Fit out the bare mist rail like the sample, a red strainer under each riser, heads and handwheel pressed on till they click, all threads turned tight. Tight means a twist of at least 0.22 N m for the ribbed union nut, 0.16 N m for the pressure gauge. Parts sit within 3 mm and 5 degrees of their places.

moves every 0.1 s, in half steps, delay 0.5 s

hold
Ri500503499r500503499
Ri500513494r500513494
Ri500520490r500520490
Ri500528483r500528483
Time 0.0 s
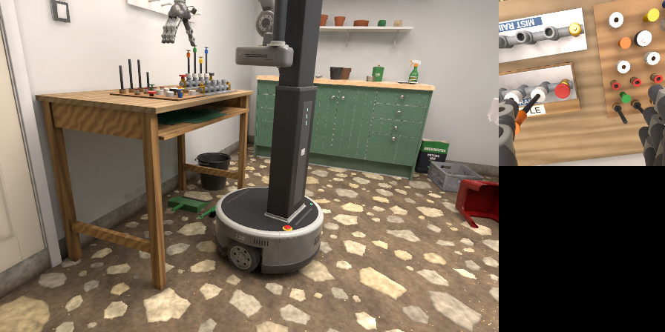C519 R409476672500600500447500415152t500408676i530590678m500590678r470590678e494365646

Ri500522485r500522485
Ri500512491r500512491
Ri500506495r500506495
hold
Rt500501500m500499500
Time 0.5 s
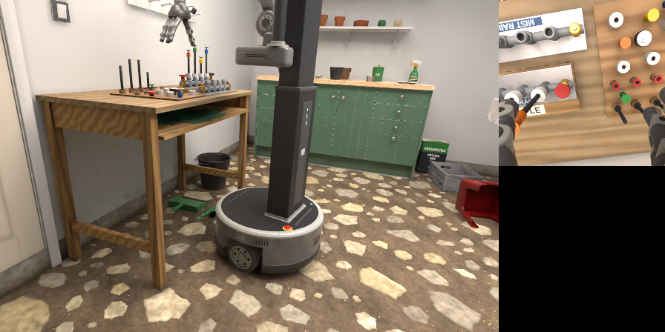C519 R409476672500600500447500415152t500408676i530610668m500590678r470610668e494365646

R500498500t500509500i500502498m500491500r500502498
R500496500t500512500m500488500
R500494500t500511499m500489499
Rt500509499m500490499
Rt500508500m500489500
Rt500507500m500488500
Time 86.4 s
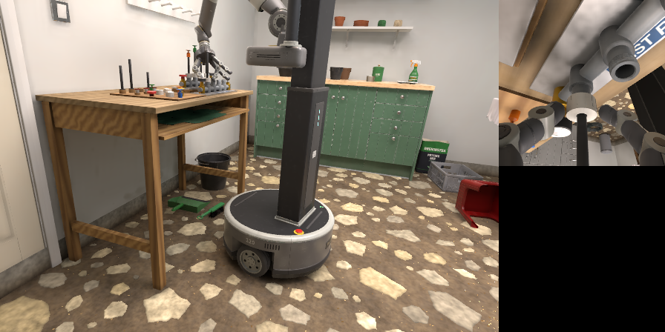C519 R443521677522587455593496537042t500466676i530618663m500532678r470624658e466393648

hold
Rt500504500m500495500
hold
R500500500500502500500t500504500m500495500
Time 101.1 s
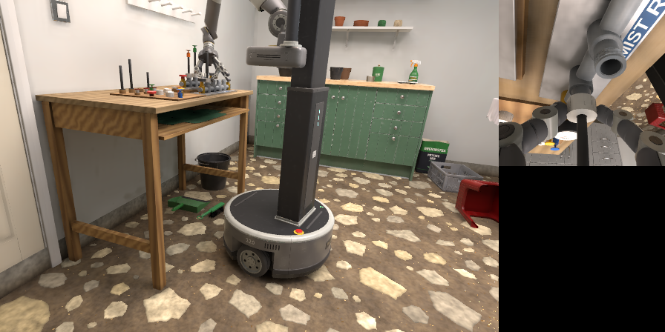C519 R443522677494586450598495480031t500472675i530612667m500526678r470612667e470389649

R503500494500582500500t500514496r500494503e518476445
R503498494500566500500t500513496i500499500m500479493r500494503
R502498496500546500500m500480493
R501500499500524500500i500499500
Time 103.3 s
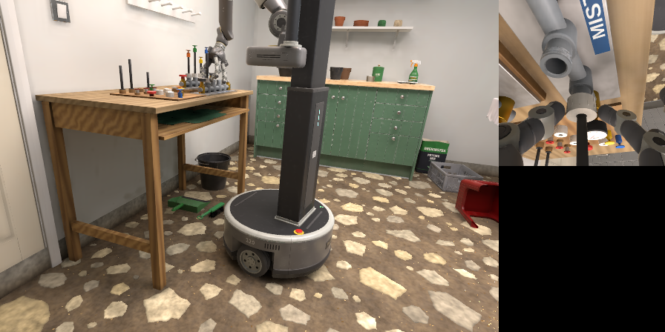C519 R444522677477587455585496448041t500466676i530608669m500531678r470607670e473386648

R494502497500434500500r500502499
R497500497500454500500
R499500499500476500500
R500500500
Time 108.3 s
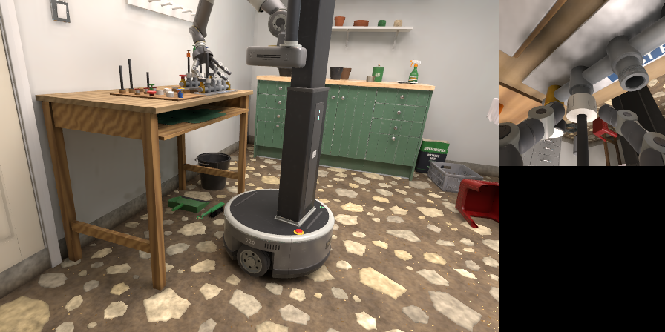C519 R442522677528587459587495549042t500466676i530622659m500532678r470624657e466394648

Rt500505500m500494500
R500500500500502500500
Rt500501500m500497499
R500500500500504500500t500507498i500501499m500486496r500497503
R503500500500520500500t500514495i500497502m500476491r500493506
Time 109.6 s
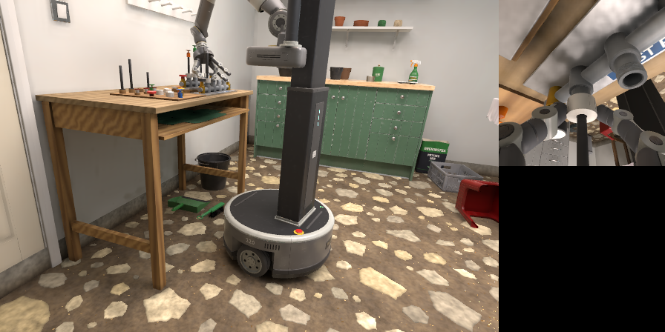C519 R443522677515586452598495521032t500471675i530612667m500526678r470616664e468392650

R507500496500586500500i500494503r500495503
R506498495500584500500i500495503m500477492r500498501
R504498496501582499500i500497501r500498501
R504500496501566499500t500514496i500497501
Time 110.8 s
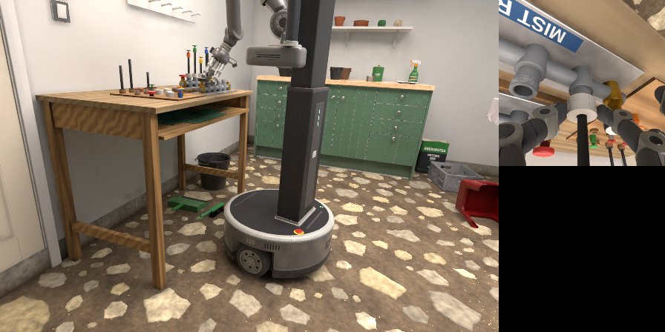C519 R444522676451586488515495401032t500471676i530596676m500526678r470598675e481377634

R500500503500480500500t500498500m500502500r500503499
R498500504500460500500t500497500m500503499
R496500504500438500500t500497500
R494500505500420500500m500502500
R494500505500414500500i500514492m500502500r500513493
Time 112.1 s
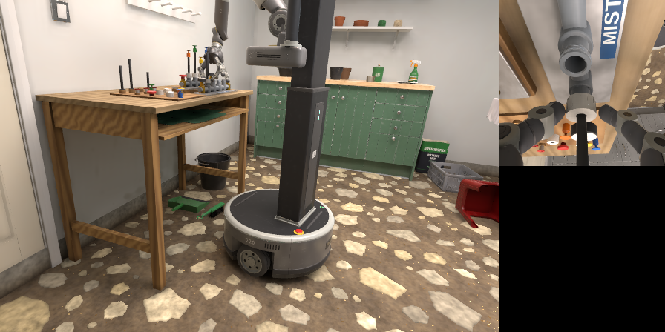C519 R443522677490586451595495471042t500466676i530614665m500532678r470618662e472388650

R497500497500456500500i500501499
R499500499500478500500
hold
R500500500500500500500
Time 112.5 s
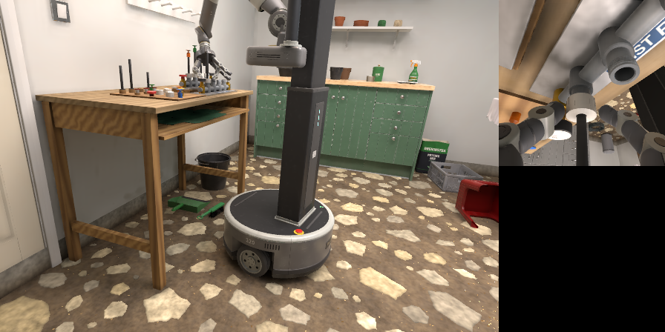C519 R443522677521586454594495535042t500466676i530624658m500532678r470621660e467393650

hold
Rt500504500m500496500r500503497
Rt500505500
Rm500496500
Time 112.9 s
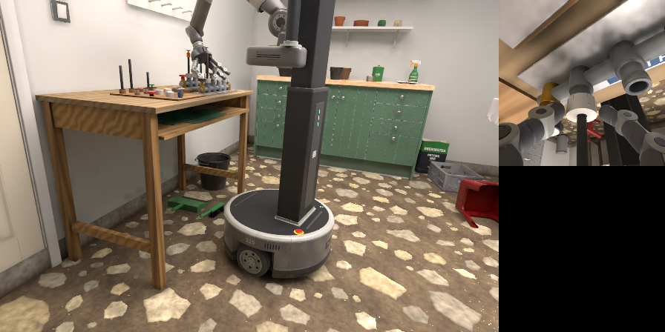C519 R442522677530586460584495554042t500466676i530624657m500532678r470622659e466394649

Rt500504500m500496500r500503497
Rt500506499i500499501m500491498r500503498
Rt500518494i500494505m500472490r500499500
R501500501500502500500t500529488i500493506m500458479r500496503
R501500501500518500500t500528488i500492506m500460480r500492506
R504500502500538500500t500526490i500492506m500463483r500492506
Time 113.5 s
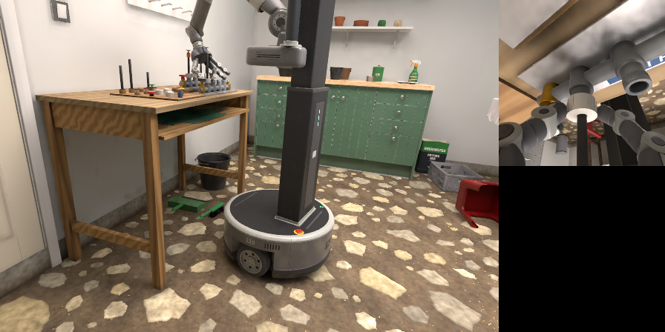C519 R442522677530586460584495553035t500470676i530625657m500528678r470621660e466394649

R506498503500560500500t500524491i500492506m500465485r500492506e513490505
R507498502500578500500t500522492i500492505m500467486r500492505
R507498502500586500500i500492505m500469487r500492505
R508498500500586500500t500521493i500492505m500470488r500492505
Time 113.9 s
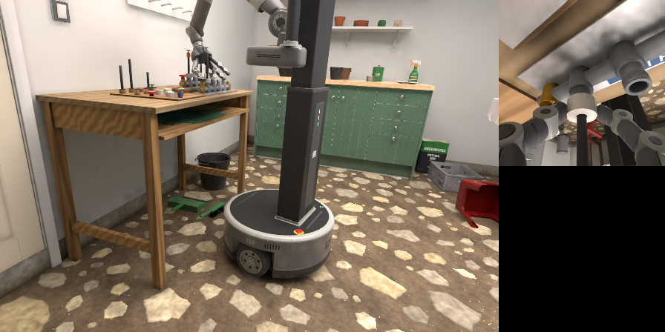C519 R442522677528586458587495548030t500472675i530618662m500526677r470618662e466394649

R508498500500586500500t500520493i500492505r500492505
R507498499500584500500i500492505m500471488r500492505
R509498497500580500500i500492504m500471489r500494503
R507498496500576500500t500519493m500472489
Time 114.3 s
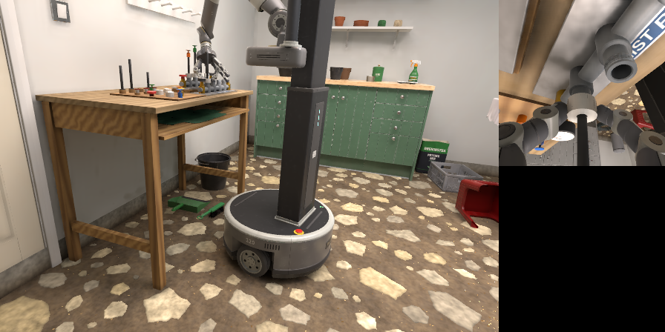C519 R443522677502586450600495496030t500472675i530608669m500526677r470608669e470390650

R506498497500564500500
R506498497501554499500i500498501r500498501
R503498497501550499500
R503498497500548500500
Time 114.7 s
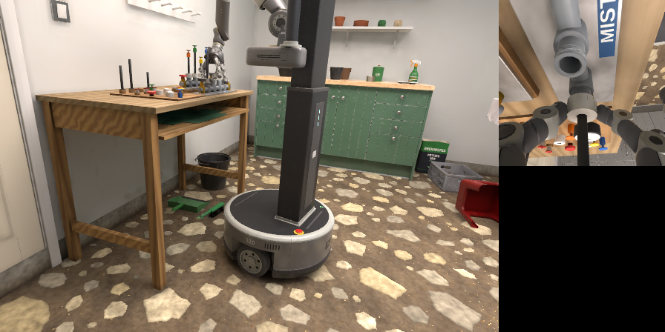C519 R444522677471586458577495436030t500472675i530599675m500526677r470599675e475384646

R503498497500544500500
R503498497500536500500
R501500499500522500500
hold
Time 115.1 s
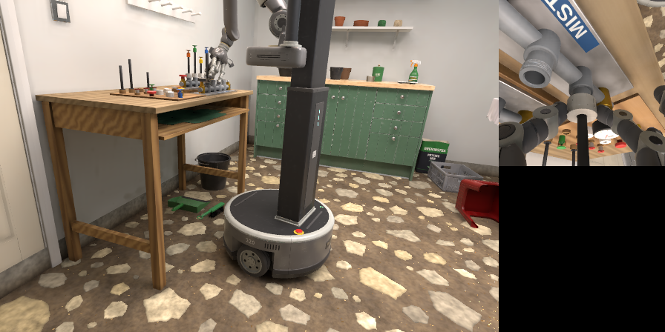C519 R444522677456587476541495409030t500472675i530595676m500526677r470596676e479379640

R500498500
hold
Rt500515496m500479493r500499500
Rt500505499m500493498
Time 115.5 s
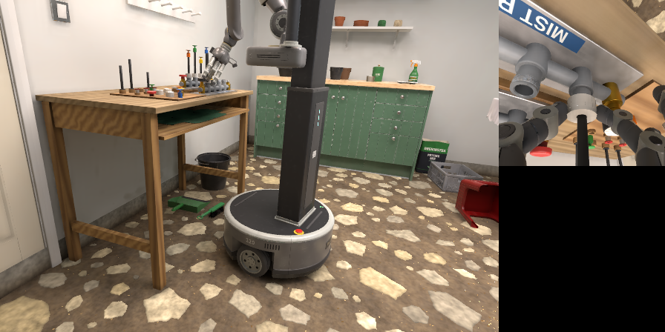C519 R444522676451586487517495402030t500472675i530595676m500526677r470596676e481377635

R500500500500500500500t500499500m500501500r500501500
Rt500498500m500502500r500501500
R500498500t500497500m500503500
R500486500t500496500m500503500
R499468499t500495500i500514492m500505500r500514492
R489444494500494497500i500519489r500521487
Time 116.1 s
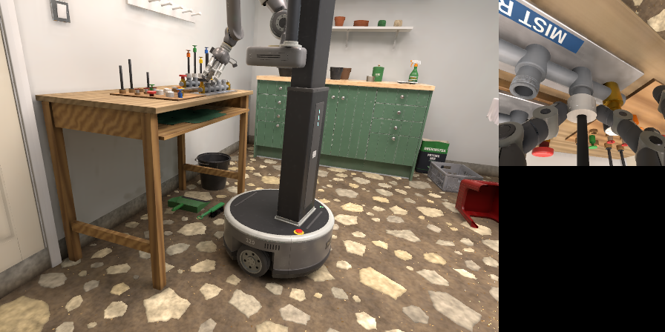C519 R445522676451586487517495402032t500471676i530595676m500526678r470595676e481377635

R476428486502484493500i500520488r500520487e564462466
R445438470503468486500i500517488r500515489e530480459
R415462453505452482500i500512491r500510492e482508460
R403490448509442478500
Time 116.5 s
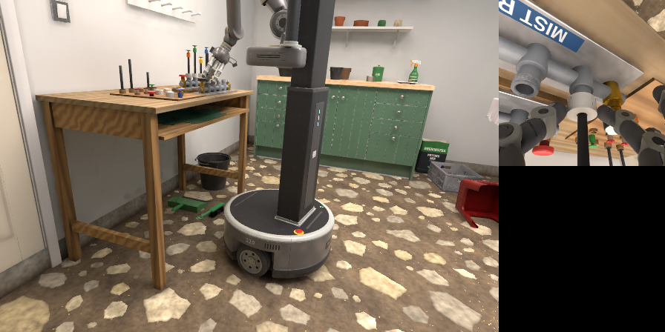C519 R444520676451586487517495402039t500468676i530595676m500530678r470596676e485375634

R407510447512438478500i500504497r500504497
R411518448514436479500
R416524450518436481500r500501499
R414528449520438484500
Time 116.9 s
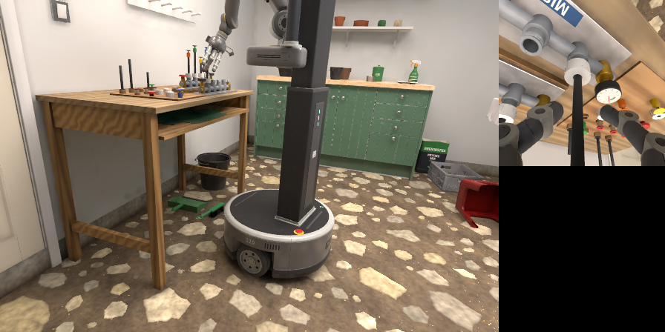C519 R436506671460590481534495406046t500464676i530619662m500533678r470619662e491370626

R414530446520438487500i500502498
R413532444522440491500
R410536444521446494500
R412540443516460496500
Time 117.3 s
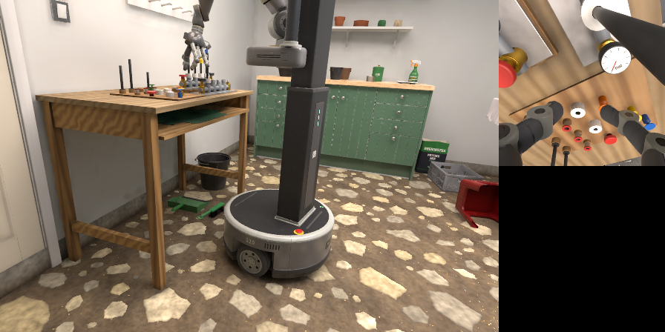C519 R416509660487597478573494432046t500464676i530623658m500534678r470625657e475382617

R419542447508476500500
R440536465504490502500
R465528480
R486514494
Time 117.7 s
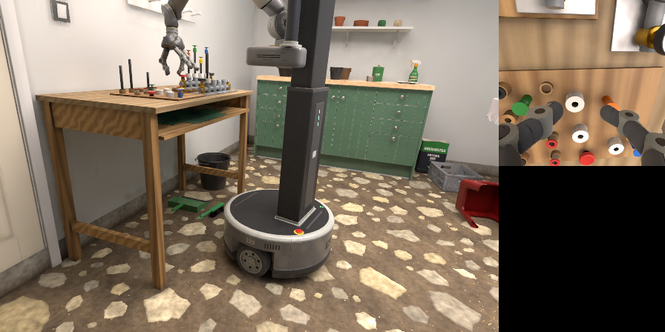C519 R397516648505600492596493472046t500464676i530623659m500534678r470624657e462396607

R497504500
hold
hold
hold
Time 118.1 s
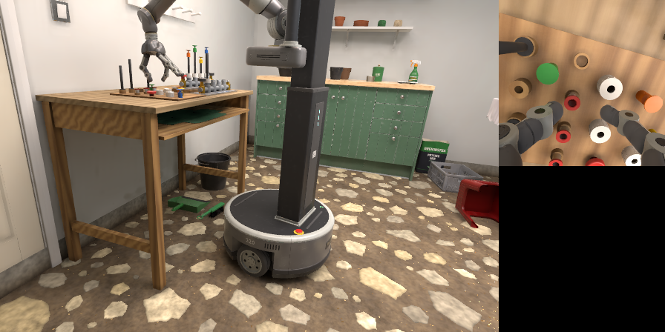C519 R382524639508600500599492488046t500464676i530623659m500534678r470625657e455408603

R501516501t500504500i500502498m500496500
R500532503t500505499m500494499r500499501
R499536501t500515496i500499501m500479494r500494505
R500528500t500504499i500502498m500496499r500500501
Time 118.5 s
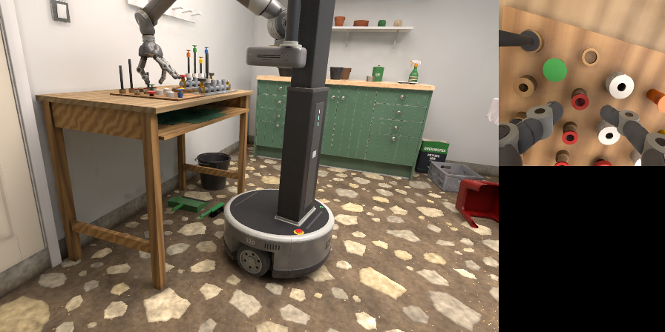C519 R381526638507600499599493487046t500464676i530623659m500534678r470625657e454409603

R501514499t500499501i500504497m500504502r500502499
R501504499m500510504
Rt500496501
Ri500501499m500502500
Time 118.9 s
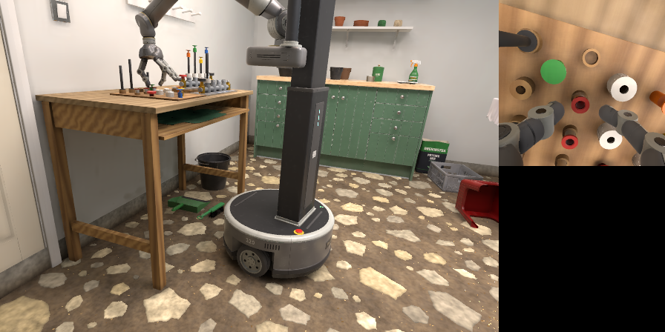C519 R380530638507600499599493487038t500468676i530622659m500529677r470624657e453411603

Rt500504500m500495500
hold
Rt500505500m500495500
Rt500505500m500494500
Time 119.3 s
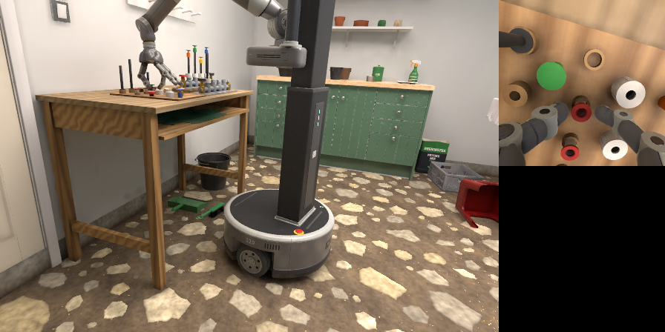C519 R381533638507600499599493487036t500470676i530624657m500529678r470625657e452412603

Rt500505500
Rt500502500i500499501m500496499r500501499
Rt500505498i500495505m500492497r500498501
Rt500507497i500493506m500488495r500494505
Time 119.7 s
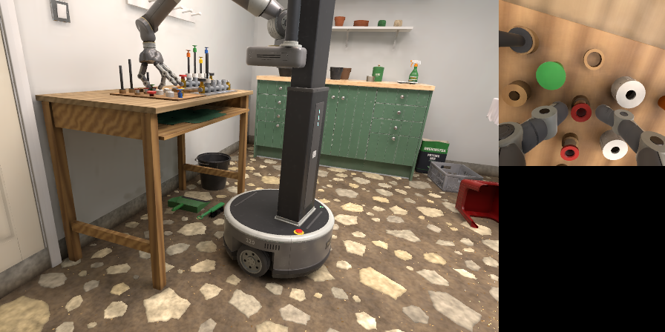C519 R381533638507600499599493487030t500472676i530625657m500526678r470623658e452412603

R500498500i500493506m500489496r500491507
R500484500t500507498i500492506r500493505
R501466501i500492506r500495504
R505438506i500492506
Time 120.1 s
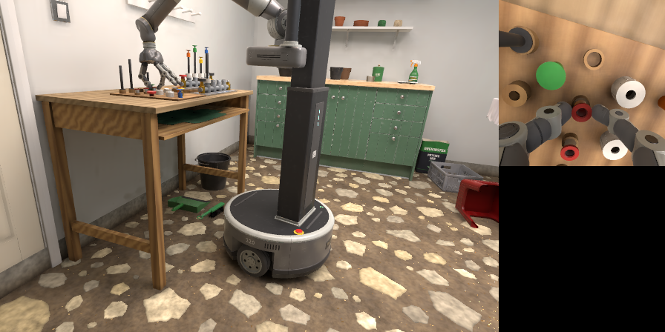C519 R381533638507600499599493487023t500476676i530624657m500522678r470623659e452412603

R512416510i500492505r500501500
R527406524500504500500i500492505
R545406537500508500500
R560412548499512499500i500494503r500499500
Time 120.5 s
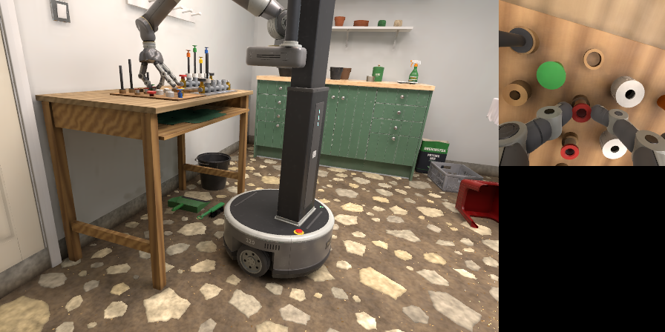C519 R381531638507600499599493487020t500477675i530615665m500520677r470609670e453410603

R570422555499514499500
R575432564500514497500
R580438565500516497500i500496502
R581444567500516497500
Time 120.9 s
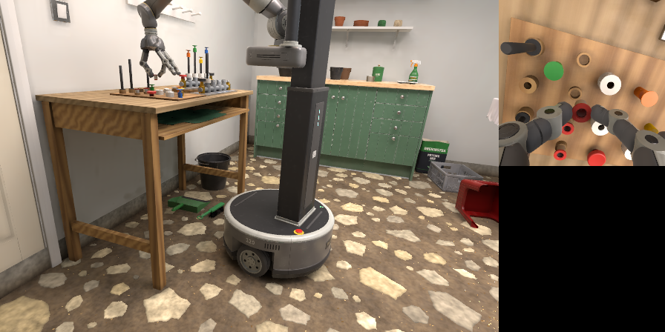C519 R385512642506600499599494485020t500477675i530606671m500520677r470608670e462397604

R585450568501516499500i500496502
R586454570501518499500
R588458571500518497500
R589466573500516497500
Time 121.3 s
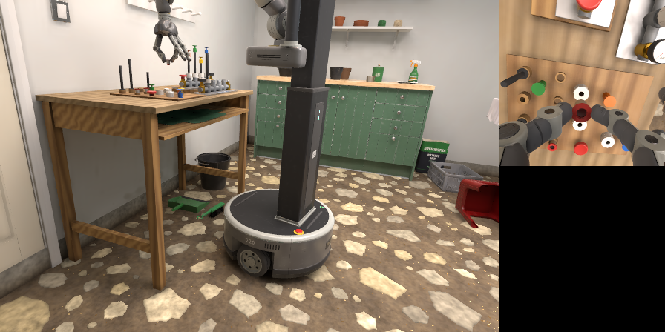C519 R401495654506600498597494475020t500477675i530600674m500520677r470602674e474383609

R591478574500516497500i500498500
R591498574500516497500
R585522568500514497500
R567558555501512499500
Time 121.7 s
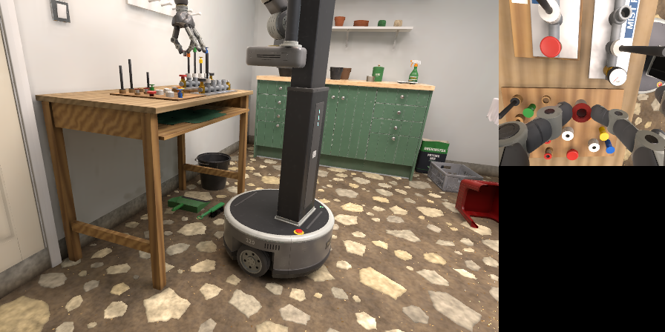C519 R419484669505600497593494463020t500477675i530597676m500520677r470602674e486374614

R548588540501510499500
R527604524501506499500
R514604512
R507582505
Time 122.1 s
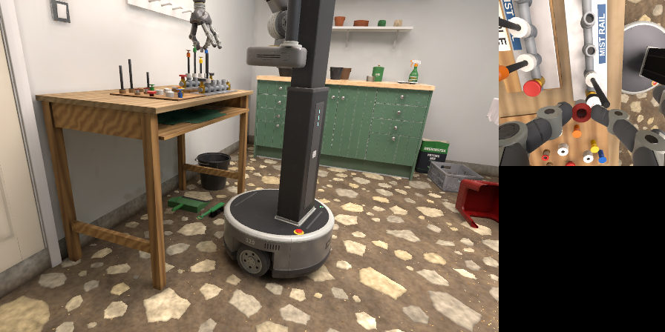C519 R440482685506600496587493452020t500477675i530594676m500520677r470602674e493370621

R503556500
R499528499
hold
hold
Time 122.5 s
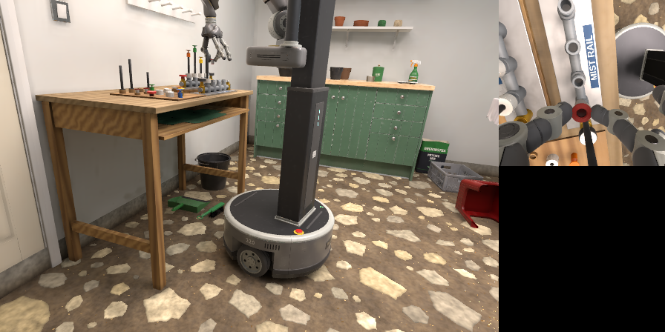C519 R449501693507600496584492447020t500477675i530594676m500520677r470602674e482376625

hold
R500510500500500503500
R500522500
R500522500501500501500
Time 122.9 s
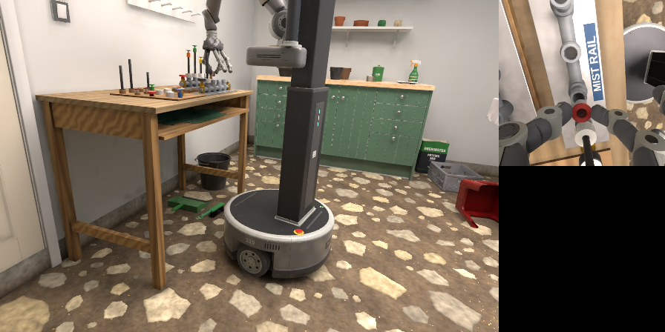C519 R449512693506600496584493447020t500477675i530594676m500520677r470602674e477379627

R500518500
R500516500
R500516500
R500518500
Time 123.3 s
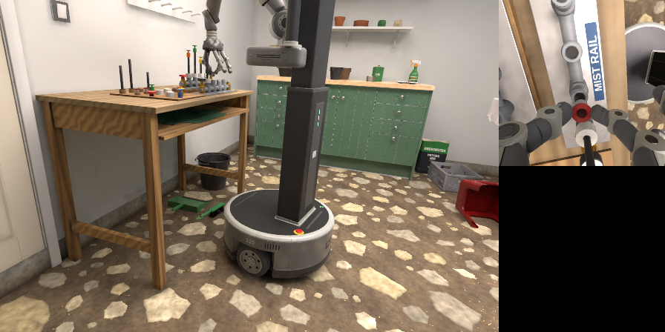C519 R449513693505600496584494447020t500477675i530594676m500520677r470602674e476380628

R500518500
R500516500
R500514500
hold
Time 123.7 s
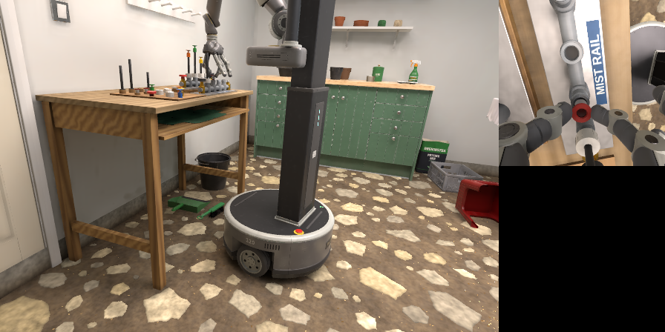C519 R449518693505600497584494447020t500477675i530594676m500520677r470602674e474382628

hold
hold
hold
Rt500504499m500495499r500503498
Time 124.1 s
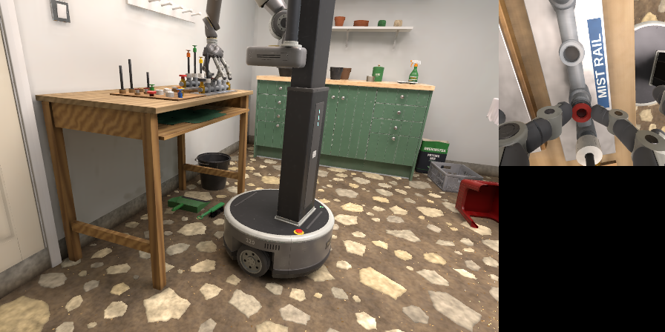C519 R449521693505600497584494447020t500477675i530594676m500520677r470602674e472384629

Rt500499500m500499500r500501500
R500502500500498500500t500498500m500501500
R500498500t500497500m500503500
R500482500t500496500m500504500
R500458500i500502499
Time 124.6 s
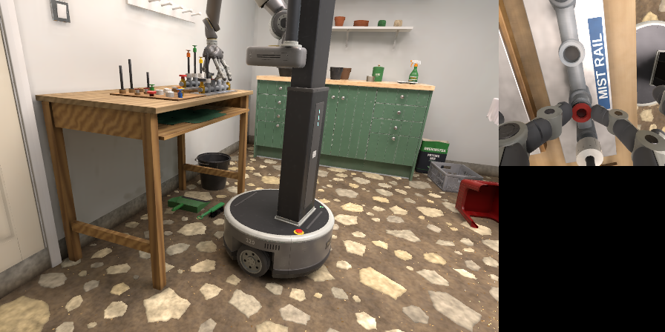C519 R449522693505600497584494447020t500477675i530594676m500520677r470602674e472384630

R500428497i500514493m500503500r500511493
R496402496t500498500i500520489m500502500r500512492
R490386490i500517490m500502500r500517487
R482382484i500514490r500511492
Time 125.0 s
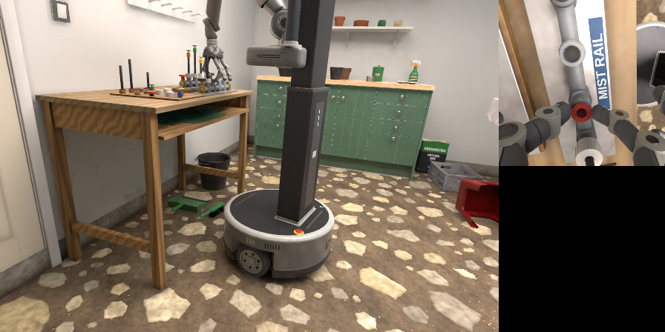C519 R449521693505600497585494447025t500474676i530594676m500523678r470602674e473383629

R464392473499500499500i500511492r500509493e556468484
R443408462i500509493r500508493
R418440453i500506495
R397474448
